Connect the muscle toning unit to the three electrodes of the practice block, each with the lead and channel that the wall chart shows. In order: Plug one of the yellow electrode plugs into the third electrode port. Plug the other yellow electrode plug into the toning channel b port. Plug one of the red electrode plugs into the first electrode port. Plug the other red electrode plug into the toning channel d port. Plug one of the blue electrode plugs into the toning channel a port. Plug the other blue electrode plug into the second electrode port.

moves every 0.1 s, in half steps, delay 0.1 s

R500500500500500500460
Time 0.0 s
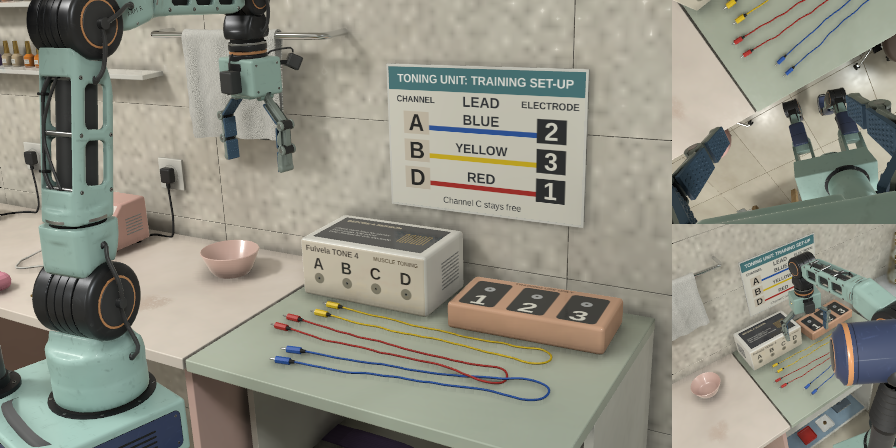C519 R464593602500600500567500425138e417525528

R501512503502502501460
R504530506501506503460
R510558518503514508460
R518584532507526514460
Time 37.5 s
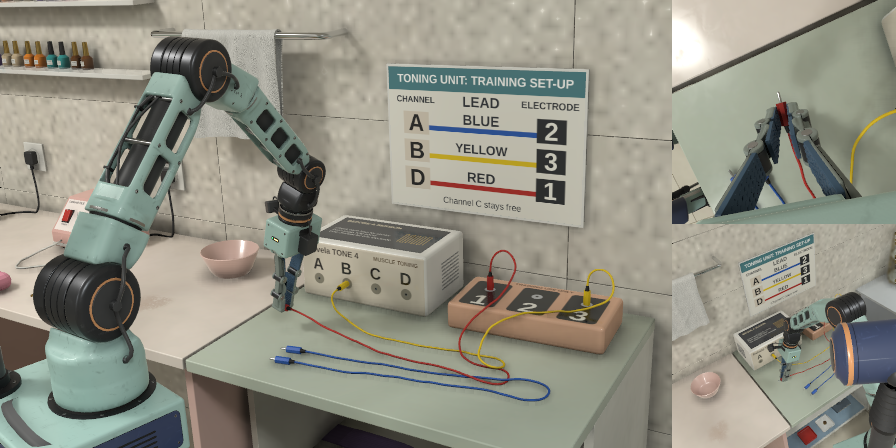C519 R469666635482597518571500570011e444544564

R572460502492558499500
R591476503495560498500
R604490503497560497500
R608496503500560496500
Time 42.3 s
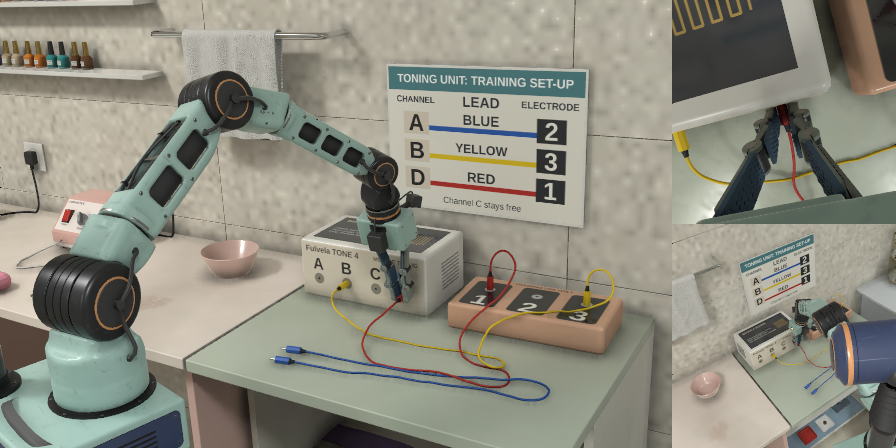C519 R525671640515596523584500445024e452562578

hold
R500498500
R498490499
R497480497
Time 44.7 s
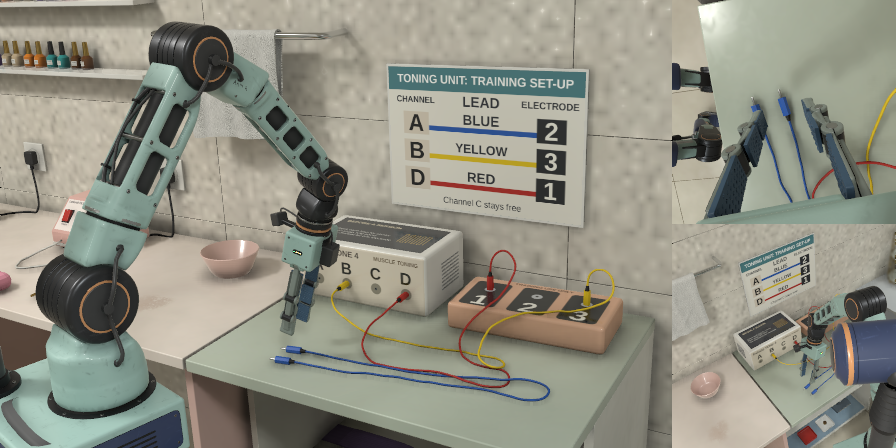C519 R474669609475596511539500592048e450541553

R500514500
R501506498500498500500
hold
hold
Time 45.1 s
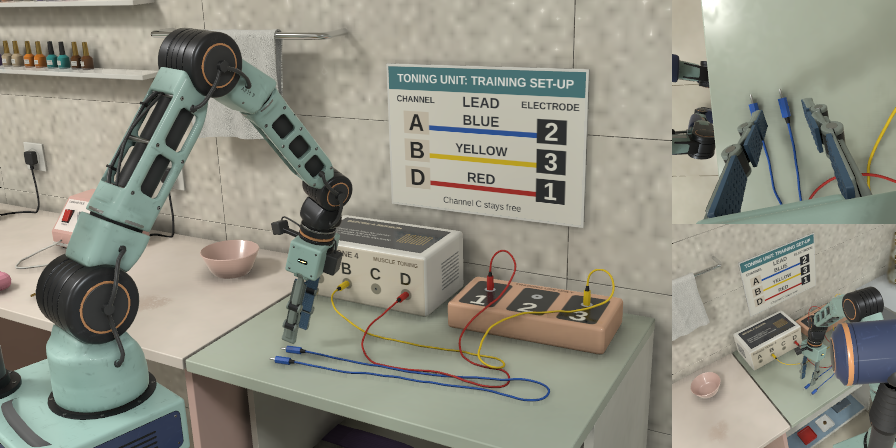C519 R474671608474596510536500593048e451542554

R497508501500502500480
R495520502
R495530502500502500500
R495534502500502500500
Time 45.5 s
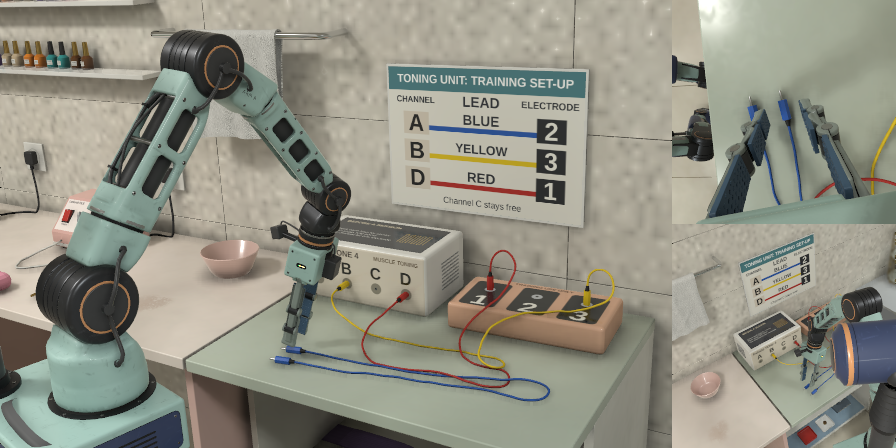C519 R473675609474596510537500593030e453544555

R496528500
R499520502
R500512500
hold
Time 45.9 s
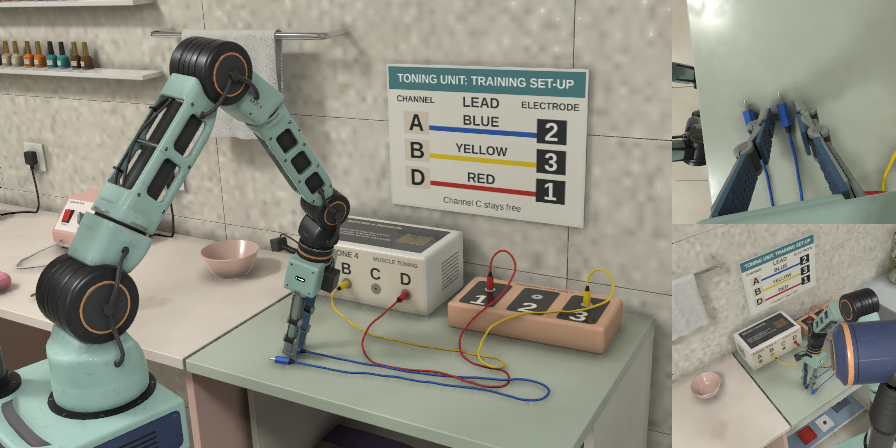C519 R473680609474596510537500593028e455546557

hold
R502500501500500500472
hold
hold
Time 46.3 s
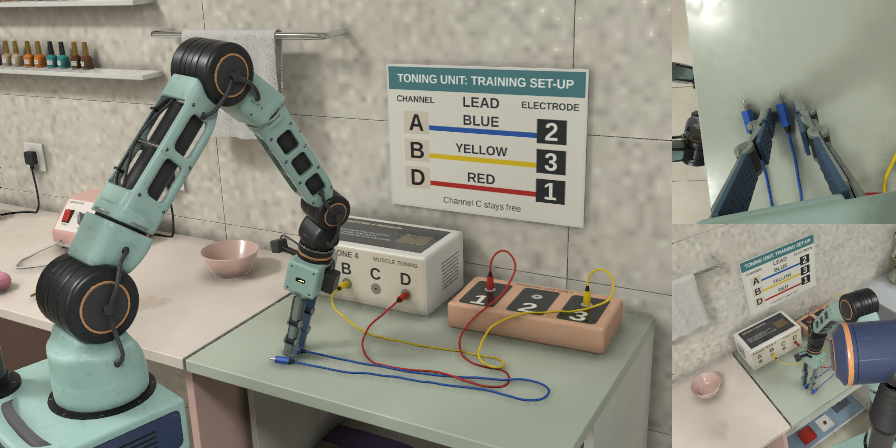C519 R473680609474596510537500593019e455546557

hold
hold
hold
hold
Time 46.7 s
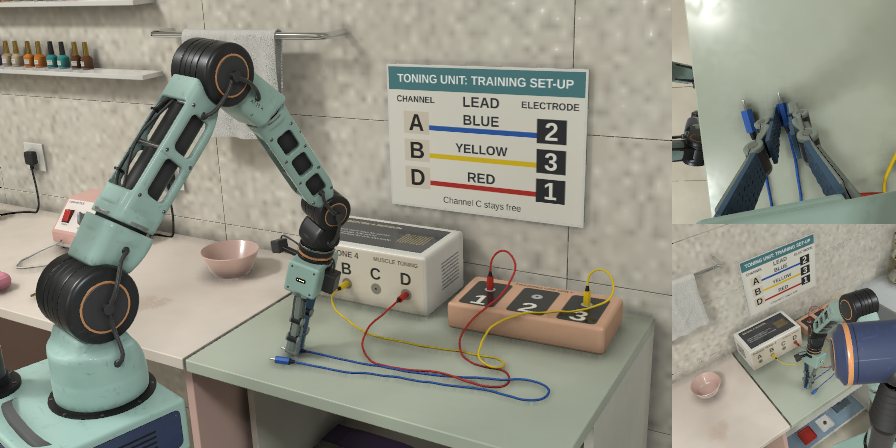C519 R473680609474596510537500593011e455546557

hold
R500488500500502500500
R500472500500504500500
R499450502498512499500
R498436505495524498500
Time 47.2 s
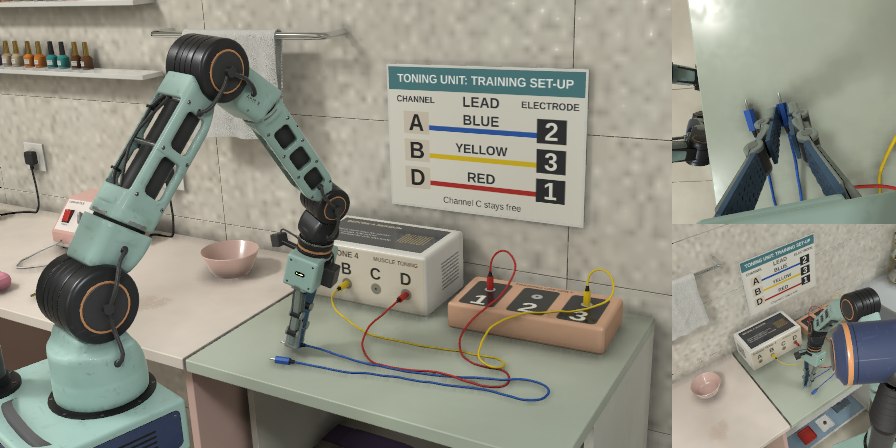C519 R473674609475596511542500591011e452543555

R500434520494540495500
R501442536492552494500
R503458556494558495500
R505474572495558496500
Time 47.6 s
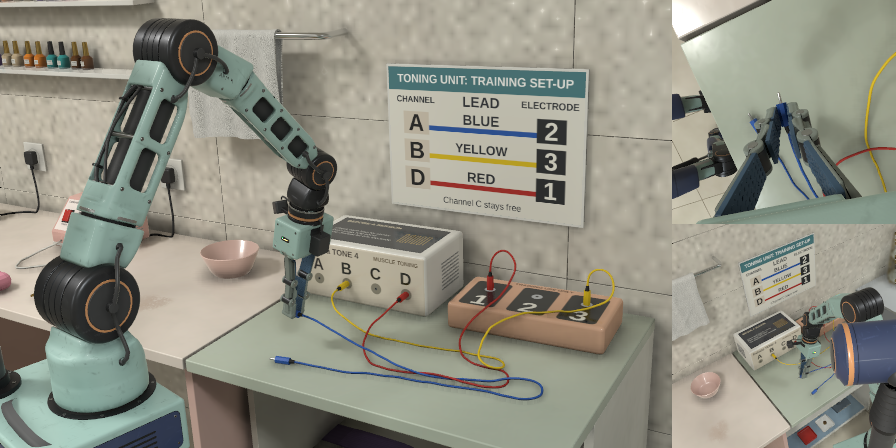C519 R473661617484598514572502570011e442538554

R506486584495560496500
R507494591498560495500
R507498595501562494500
R508500594503562497500
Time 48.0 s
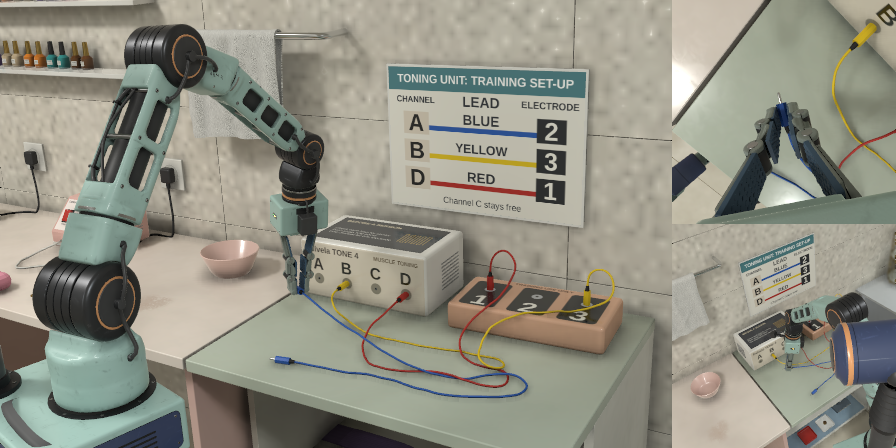C519 R475659636494599516595501530011e437542565

R508502594505560498500e469532559
R507504591506560496500e465536559
R505506581506562496500e464534550
R506510569510562498500e465534543
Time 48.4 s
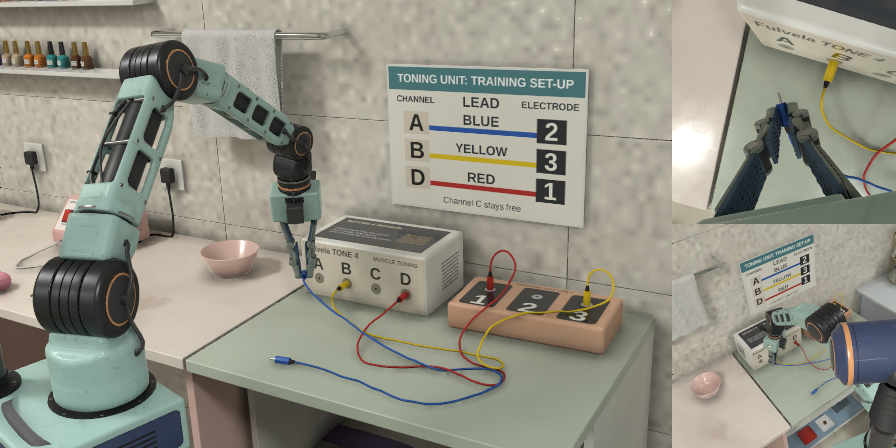C519 R477660656505598519599498484011e430550578

R503516552512556499500e467526534
R500520533510550498500
R502518514508536497500
R500516504505522498500
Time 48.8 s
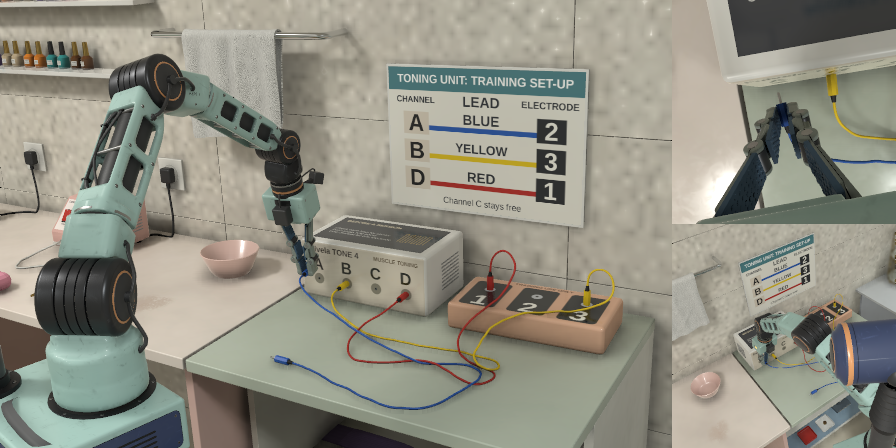C519 R478664664514596522586499450011e424555585

hold
R501502498502504501500
hold
hold
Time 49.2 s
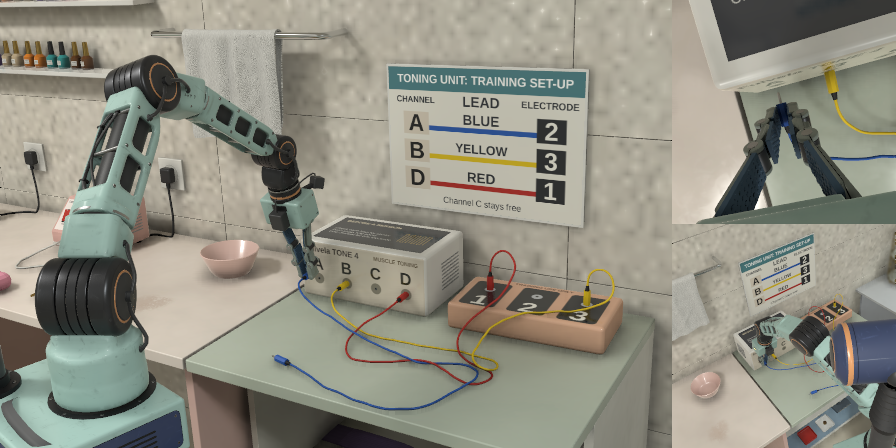C519 R478665664515596523583500445011e423555585

R499508502
R500514504
R502520505
R502522505
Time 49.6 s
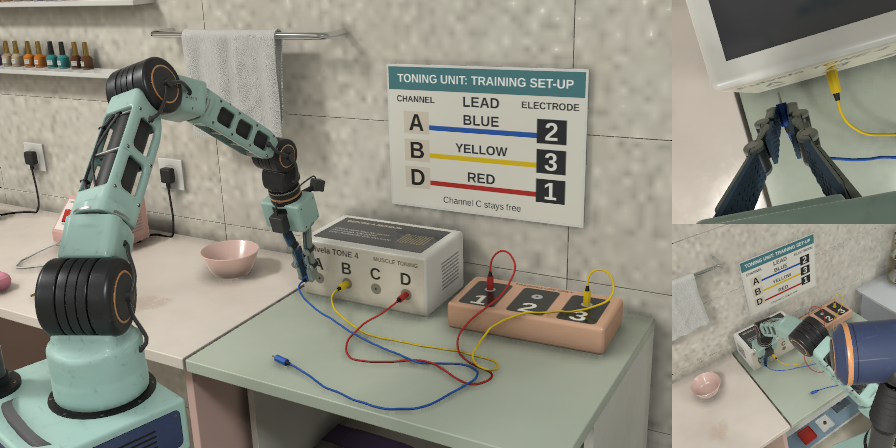C519 R478668665515596523584500445011e423557586

R504520506
R505512509498502499500
R505504509
R505500509500500500500
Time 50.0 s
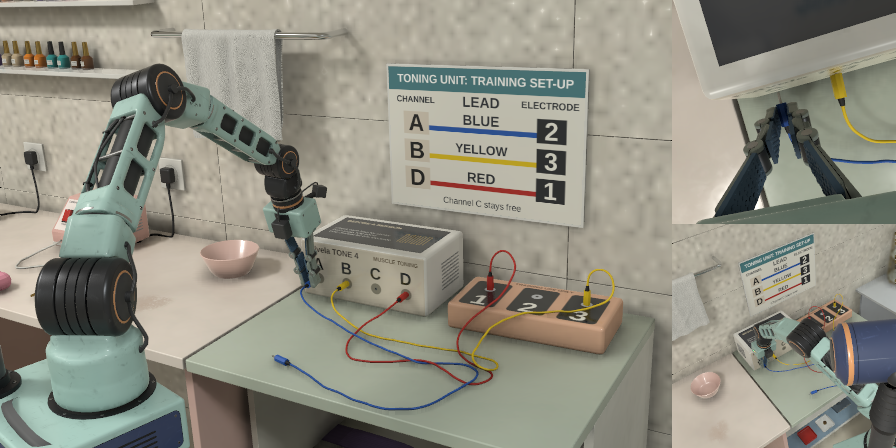C519 R479671667516596522583499445011e424560588

R506498507
R506498507
hold
hold
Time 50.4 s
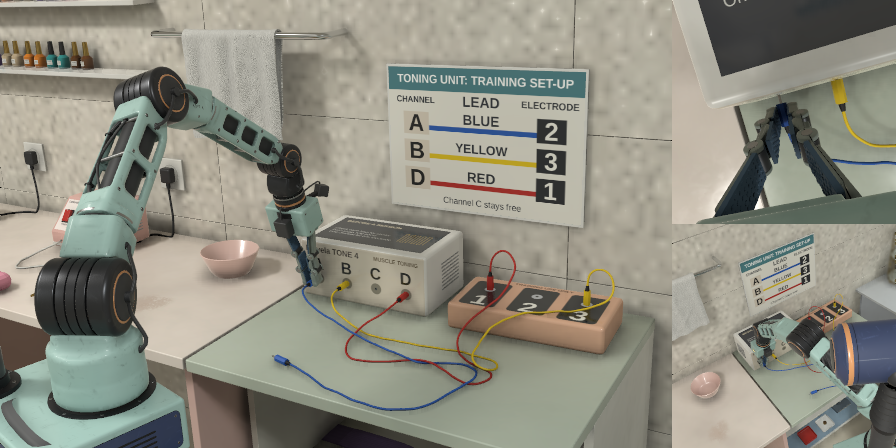C519 R480670667515596522583500445011e425561589

hold
R503500508
R507498514
R511498518
R511496520
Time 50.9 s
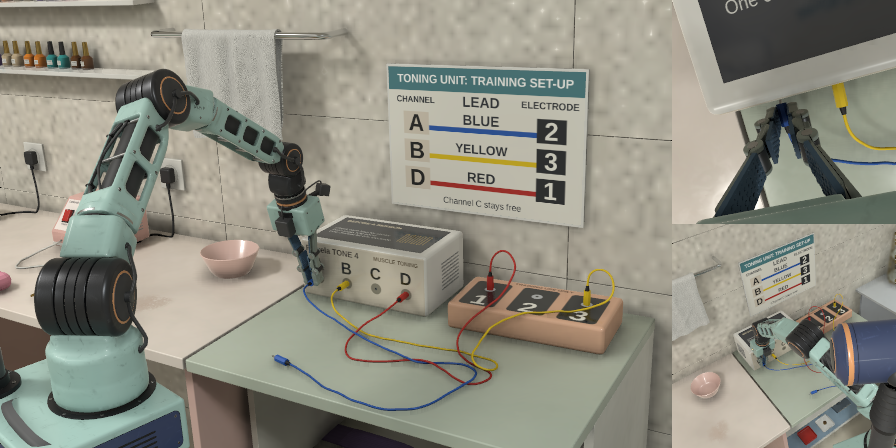C519 R480670668515597521583500445011e426562590

R512496521
R512496521
hold
hold
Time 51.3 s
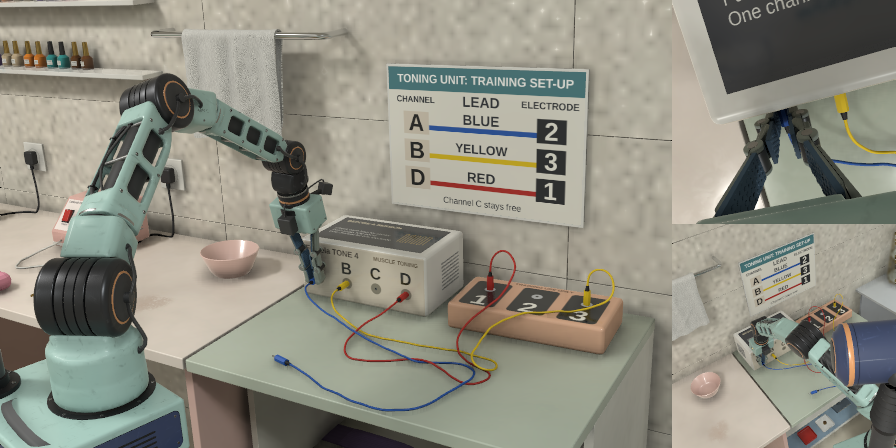C519 R481670669514597521583500445011e427564590

R505498509
R501500503
R498502499
R496502498
